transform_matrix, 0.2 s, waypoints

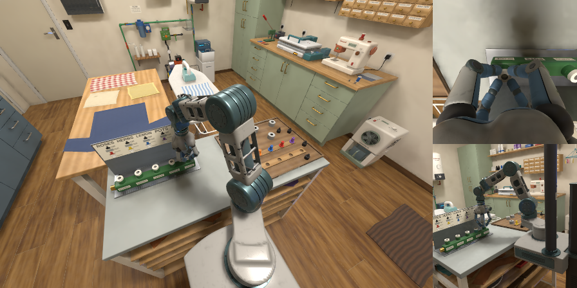R 543 69 92, 0 0 -100, 69 72 0, 23, tips 0 -21 155, 20 0 156, 0 20 155, -21 0 155. Base. Head -23 46. Camera 14 132 704, 64 -27 -72, -39 -92 0
matrix: -0.721 0.693 0.003 0.543 0.693 0.721 0.002 0.069 0.000 0.003 -1.000 0.092; gripper: 0.023; thumb: 0.000 -0.021 0.155; index: 0.020 0.000 0.156; middle: 0.000 0.020 0.155; ring: -0.021 0.000 0.155
base: 0.000 0.000 0.000
head: -0.400 0.799

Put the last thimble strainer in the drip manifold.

matrix: -0.717 0.697 0.003 0.543 0.697 0.717 -0.001 0.069 -0.002 0.001 -1.000 0.092; gripper: 0.025; thumb: 0.000 -0.024 0.155; index: 0.022 0.000 0.156; middle: 0.000 0.022 0.155; ring: -0.023 0.000 0.155
